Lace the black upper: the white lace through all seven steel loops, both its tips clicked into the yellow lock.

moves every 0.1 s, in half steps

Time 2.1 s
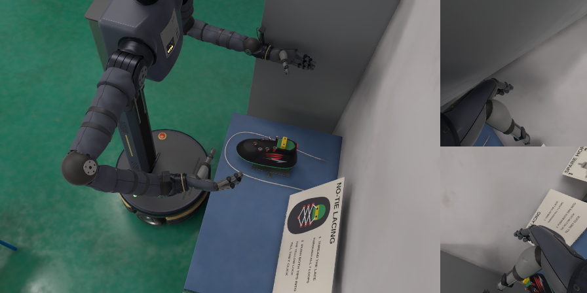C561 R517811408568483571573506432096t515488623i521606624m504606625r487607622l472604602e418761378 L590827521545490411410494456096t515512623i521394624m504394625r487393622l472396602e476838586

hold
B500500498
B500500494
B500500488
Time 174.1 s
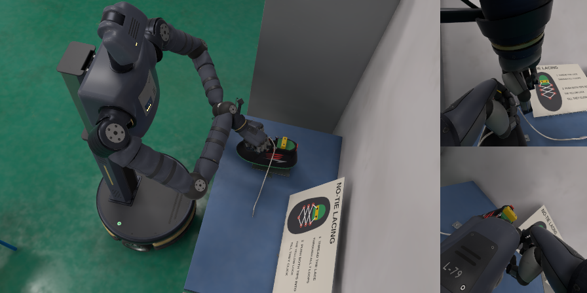C561 R552873453512594467594478473005t517533606i518561608m506543571r490540563l478540556e491841401 L555874457542554427422563502000t518463606i519448608m507455563r490458556l478459551e489857568

R497498493m500500502r500500502l500500502 Lr500498499l500499499
R494494487m500500502r500500502
R493490477504500498500e495494471 L498498499
R490488467509498496500r500500502l501500501 L499494497497498501500
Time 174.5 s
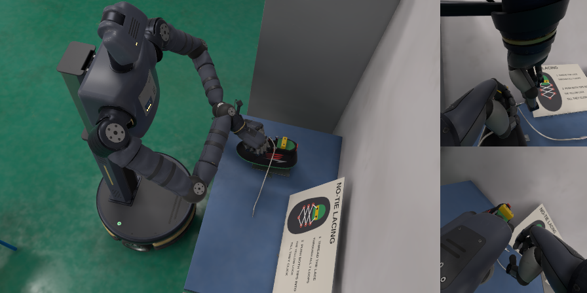C561 R551871449513594469594478473005t517533606i518561608m506543574r490540565l478540558e491840397 L554874458542554427422563502000t518463606i519448608m507455563r490457556l478458550e489857568

R491492459518496495500r500500501 L499490497494494501500
R491498454525494494500 L498486496494492501500
R493500451530492490500l500499501 L496484495493492503500
R493502451533492490500 L496484495493492503500
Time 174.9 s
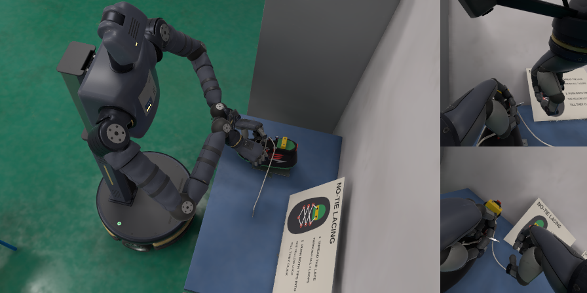C561 R549871440520597488594477474005t517533606i518561608m506543574r490540566l479539559e482842382 L554871457545552427421561494000t518463606i519448608m507455563r490457556l478458550e488859567

R493502451533492490500 L498484496492490502500
R494502454533492490500e432496421 L498480496492490502500
R494502458533492490500e435490430 L499476497492492502500
R495502463527494491500 L502472501492492502500
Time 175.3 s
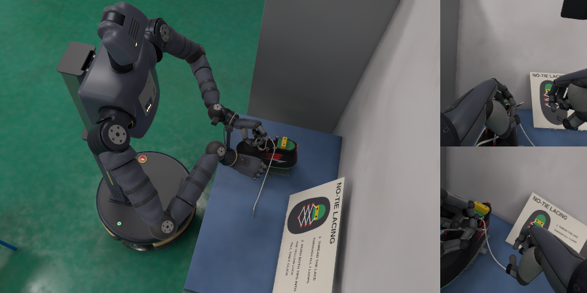C561 R548871431528595513593476473005t517533606i518561608m506543574r490540566l478539560e467842366 L554866456549548427421559485000t518463606i519448608m507455563r490457556l478458550e487861564

R497502475518496495500 L507460507490494501500
R498500489509498496500 L511446512489496498500e513488506
R499500497 L515438517489496498500
L517436518489496498500
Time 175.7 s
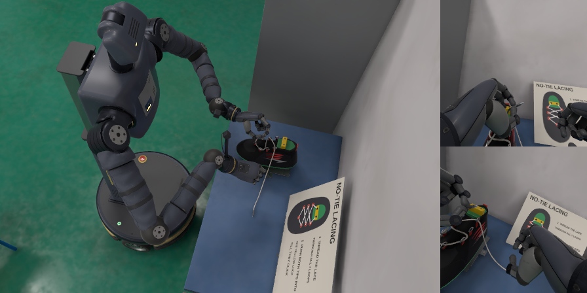C561 R547871429530594519593476473005t517533606i518561608m506543574r490540566l478539560e461841361 L557854459552542425422558478000t518463606i519448608m507455563r490457556l478458550e489859565

R502502497 L516434520492498497500
R503504495498498496500 L517432525495498497500e523474519
R507508493496496491500 L522432533502496494500e528464527
R512512489495496485500 L525432542507498493500e528454534
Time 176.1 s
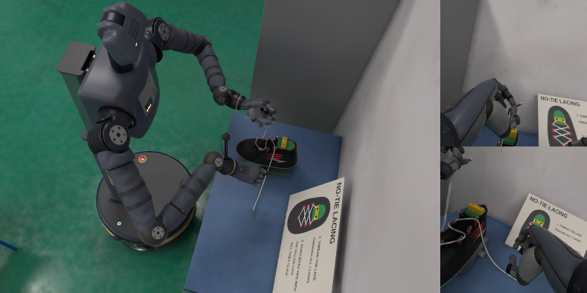C561 R549872427534592518592471476005t517533606i518561608m506543574r490540566l478539560e460841361 L562839465555539426424560475000t518463606i519448608m507455563r490457556l478458550e494854569

R517514485494498480500 L527432548513498491500e527444543
R518514483492496479500 L527432550517498492500
R518514483491496477500 L527432550518498490500
R518516483492496476500 L527432550518498490500t500495498i501506496
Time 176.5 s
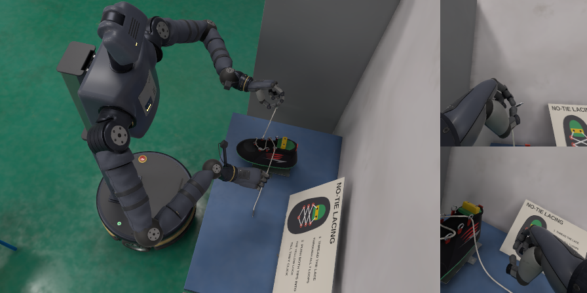C561 R553876423548587513587455480005t517533606i518561608m506543574r490540566l478539560e456844360 L568825476559544432429568482000t518463606i519448608m507455563r490457556l478458550e499841579

R517516485493496477500 L527432550517498492500
R518516483492496479500 L526432552517498492500e509428541
R518516483492496479500 L526432552518498490500e503428540
R518516483492496479500 L527432550518496490500e499434535
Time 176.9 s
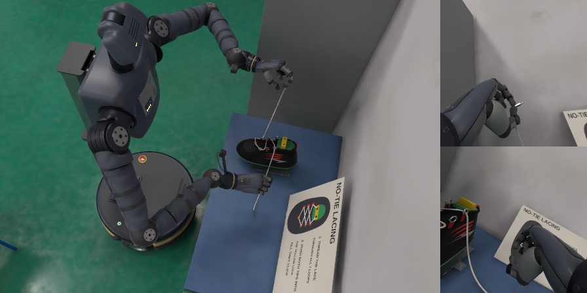C561 R558879419561579510579440486005t517533606i518561608m506543574r490540566l478539560e451847362 L574810488563548439434575491000t517463606i519448608m507455563r490457556l478458550e501826588

R518516483493496477500 L529432552517496492500
R518516483493496477500 L527434550517498492500
R517516485492496479500 L525436549515498491500
R516514486493496481500 L523440546514498492500
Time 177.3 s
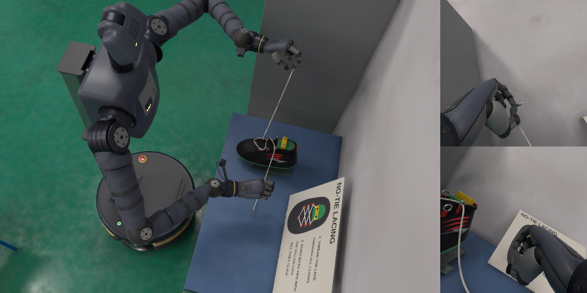C561 R562882416573568508569428493005t517533606i518561608m506543574r490540566l478539560e448852365 L580796499568551446439580499000t517463606i519448608m507455563r490457556l478458550e499813594

R512512489495496485500 L518454535512498493500
R508508491496498491500 L512472522508500495500
R503504495499500494500 L506488509
R500500500499500497500 L502496501
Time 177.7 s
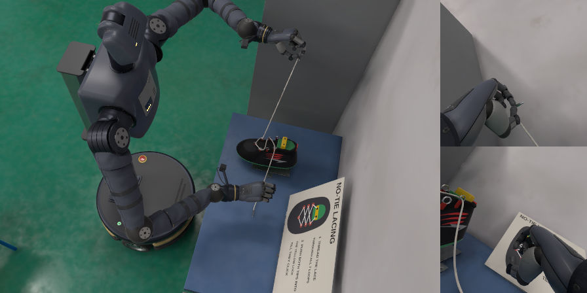C561 R564883414577564507564423495005t517533606i518561608m506543574r490540566l478539560e446855367 L583791503569551449441581503000t517463606i519448608m507455563r490457556l478458550e498809596

hold
hold
L498514499502500501500
L498532499
L497556498504500505500
